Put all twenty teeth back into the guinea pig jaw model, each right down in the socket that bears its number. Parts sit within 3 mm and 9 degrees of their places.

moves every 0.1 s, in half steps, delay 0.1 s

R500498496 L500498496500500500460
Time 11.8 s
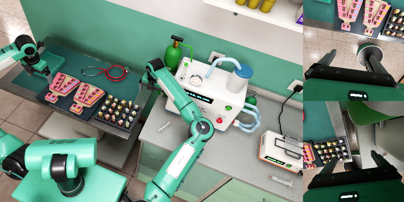C555 R528753442500600500593500464110e576708362 L386732438500600501593500463110e318703380

R496498481 L500498496500500500460
R489498457 L502498498500500500460
R488498428 L502498496500500500460
R492498407 L502498496500500500463
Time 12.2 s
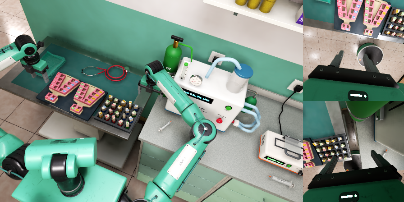C555 R526754433500600500593500464110e581708359 L386732438500600500593500463043e318703380

R503498396
R517498393
R537498399
R552498407e560504424
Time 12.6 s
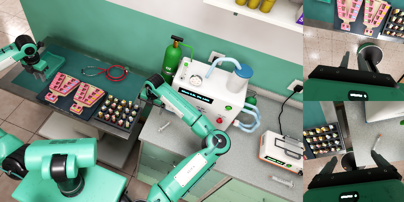C555 R529753411500600500593500464110e594709345 L386732438500600500593500463027e318703380

R567500415e559504416
R577498424e553508415 L500496496
R584498433e552514409
R591498439e544514410
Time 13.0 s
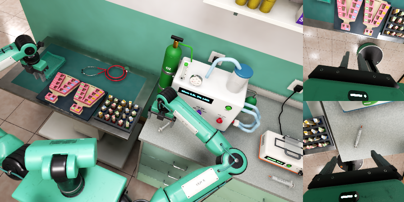C555 R543753396500600500593500464110e604709331 L386732438500600500593500463027e318703380

R584498451
R569498461
R543500476
R517500490
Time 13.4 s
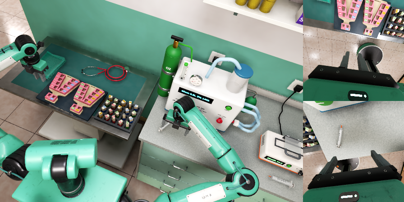C555 R560753386499600500593500464110e612713311 L386732438500600500593500463027e318703380

hold
hold
R500498498
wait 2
R500498496 L500496496
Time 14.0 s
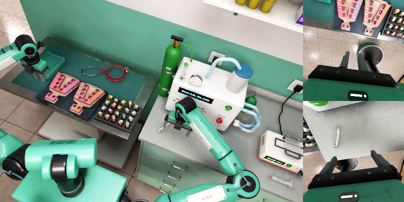C555 R560753386500600499593500464110e612713311 L386732438500600500593500463027e318703380

R500496496 L501496494
hold
hold
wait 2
L506498501502502502500e507500511
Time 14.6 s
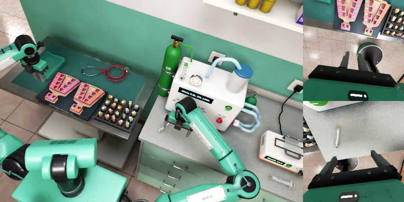C555 R560753386500600499593500464110e612713311 L386731437500600500593500463027e318703380

L515500506504504504500
L527504511503506506500
L539506514503508508500e529476531
R502500496 L550510517503510508500e538474540
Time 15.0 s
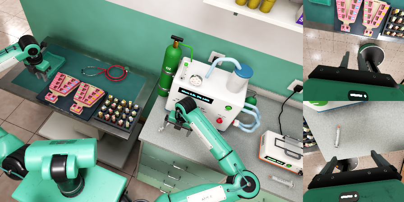C555 R560753386500600499593500464110e612713311 L389732439497600502592503461027e320701383

L564516521505514509500e549470548
L578522522505520509500e559472555
R500498498 L593532518503522508500e568480564
L605542513503524508500e577488569
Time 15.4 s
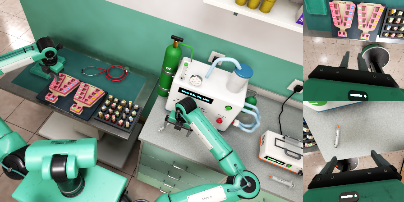C555 R560753386500600499593500464110e612713311 L406737445490599506585512449027e334694396

L614552506501528506500e585500571
L621560499500530502500e589512572
L626568487498532498500e591524570
L627572475496532496500e594532564
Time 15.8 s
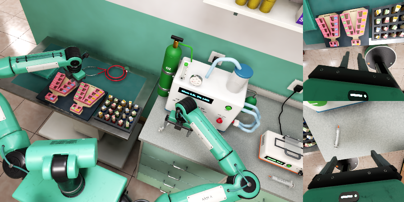C555 R560753386500600499593500464110e612713311 L428747446487599508574516435027e349695408

L625574463494530495500e590542558
L617572456493528493500e589552552
L606566451491526491500e578556543
L594556448491522489500e569554534
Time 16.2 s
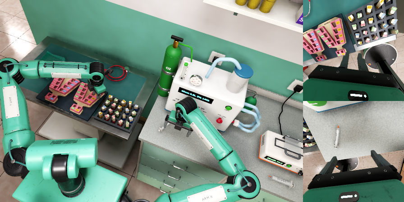C555 R561753386500600499593500464110e612713310 L456763439491599507558511419027e369703421

L576546450493518491500e558546524
L561538458495514491500e546540517
L542526468495510493500e531532511
L524514478496506496500
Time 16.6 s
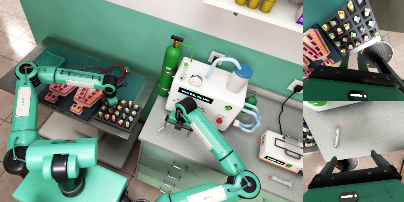C555 R561753386500600499593500464110e612713310 L475775429498600501545502411027e383715427

hold
hold
hold
hold
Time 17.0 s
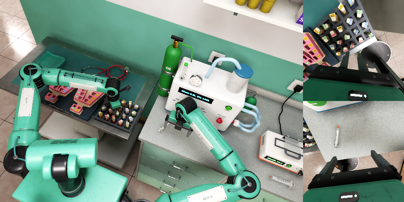C555 R561753386500600499593500464110e612713310 L477777427500600500543500410027e384715427

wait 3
L496500500
hold
hold
L498498500
hold
L498510500
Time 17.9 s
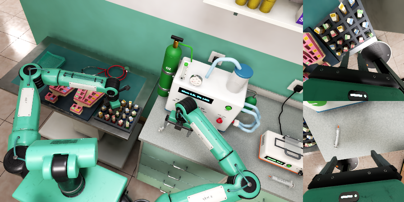C555 R561753386500600499593500464110e612713310 L477777427500600500543500410027e384715427

L500542504498502500500
L499556506
L500536504
L498510502
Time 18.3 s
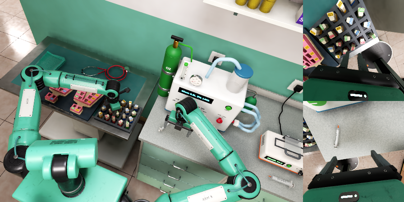C555 R561753386500600499593500464110e612713310 L477785428500600499543499409027e385720428

L498504498
L498510498
L498518498
L498524500
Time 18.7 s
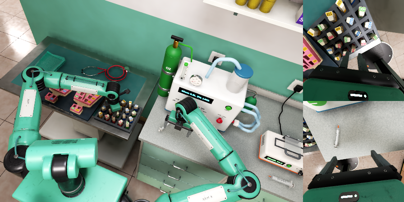C555 R560753386500600499593500464110e612713310 L477787428500600499543500410027e384721428

L498526500
L498528498
L498528498e506508501
L498528498e504510502
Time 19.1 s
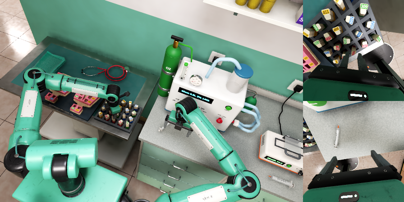C555 R560753386500600499593500464110e612713310 L477794428500600499543499410027e385725428

L498524498e504514500
L498520498
L498518498
L500508500
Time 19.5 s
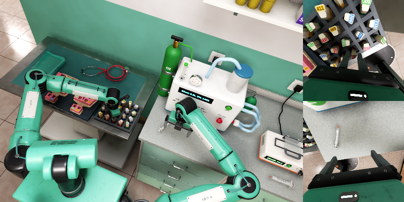C555 R561753386500600499593500464110e612714311 L477799428500600499543500410027e385727428

hold
L498502498
L498500498
hold
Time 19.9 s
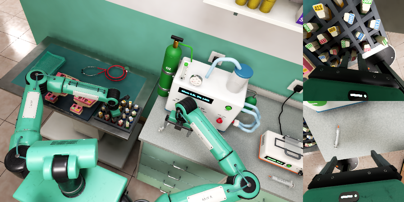C555 R560753386500600499593500464110e612714311 L477801428500600499543499410027e386728428

hold
L498498500500500500485
hold
hold
hold
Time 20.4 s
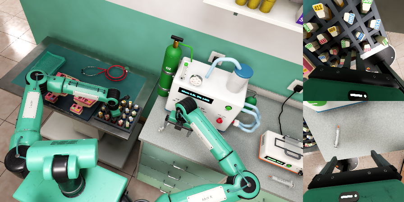C555 R561753386500600499593500464110e612714310 L477801428500600499543499410015e386728428

L498496498
L498486498500500498496
L496470500
L490444503500502500500
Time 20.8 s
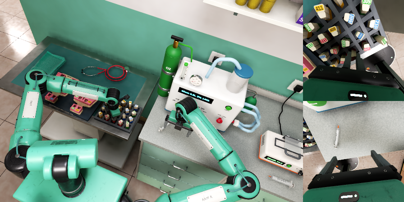C555 R561753386500600499593500464110e612714310 L476799428500600499543499410015e385727428

L477430508500506500500
L454434515500510500500e459464490
L429452525500516500500
L406476532500522500500
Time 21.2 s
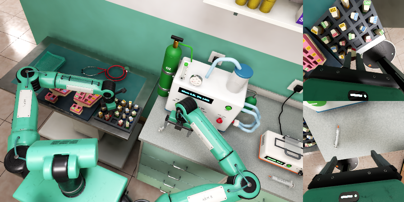C555 R561753386500600499593500464110e612713310 L467784432500600500535500406015e374719426

L389494538500526500500
L381498542500528500500
L379498541500528500500e402502453
L377498543500528500500
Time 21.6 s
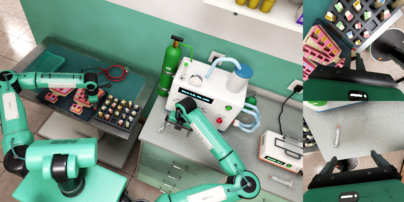C555 R560753386500600499593500464110e612713310 L441784441501600499515499401015e352721417

L381498542502528500500
L379500543502530502500
L379498543500530502500
L379498543500528500500e443504450
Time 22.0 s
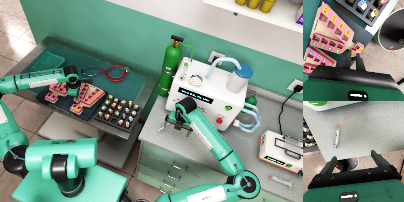C555 R560753386500600499593500464110e612713310 L418784450500600500496500400015e338723407

L381498542502528500500e451502452
L379498541502530500500e457508455
L383498540500528500500e464506460
L393498537500526500500
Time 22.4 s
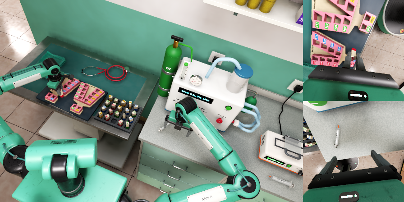C555 R560753386500600499593500464110e612713310 L388784460501600499472499404015e324725393

L412500531502522502500
L435506521502516502500
L460510514502510500500
L481512506
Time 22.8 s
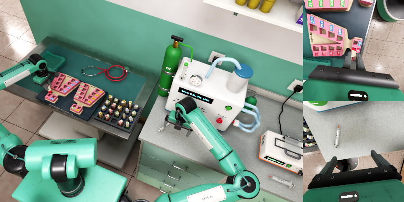C555 R560753386500600499593500464110e612713311 L373786466500600500460500408015e320726389

L496512500
L500506498
L502502498
hold
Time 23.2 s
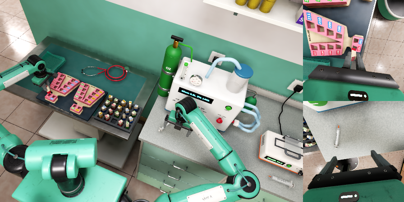C555 R560753386500600499593500464110e612713311 L372788466500600500460500408015e320726389

hold
L500498498
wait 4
L502498496
L504496496
L502496496
